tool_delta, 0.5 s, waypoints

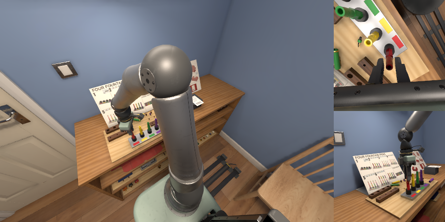R -214 563 380, 0 100 0, 0 0 -100, 22. Base. Camera 689, 0 71 70, 100 0 0

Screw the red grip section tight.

R500500500500500378500 B500500500
